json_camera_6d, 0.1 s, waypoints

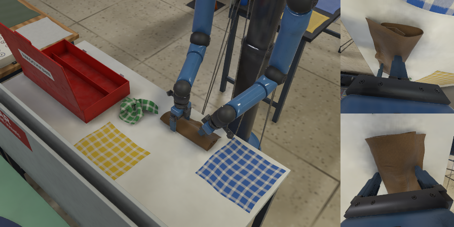R 47 46 1744, -2 69 72, 67 -52 52, 93. L 144 86 1657, -38 37 85, -67 52 -53, 0. Base. Camera 1305, 3 -69 -72
{"right": {"position": [0.047, 0.046, 1.744], "rotation": [-0.741, -0.496, 0.452, 0.671, -0.525, 0.524], "gripper": 0.093}, "left": {"position": [0.144, 0.086, 1.657], "rotation": [0.639, 0.768, -0.047, -0.668, 0.523, -0.529], "gripper": 0.000}, "base": [0.000, 0.000, 0.000]}

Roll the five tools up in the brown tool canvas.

{"right": {"position": [0.047, 0.047, 1.744], "rotation": [-0.747, -0.493, 0.446, 0.664, -0.522, 0.535], "gripper": 0.089}, "left": {"position": [0.144, 0.086, 1.657], "rotation": [0.643, 0.763, -0.058, -0.669, 0.523, -0.528], "gripper": 0.000}, "base": [0.000, 0.000, 0.000]}
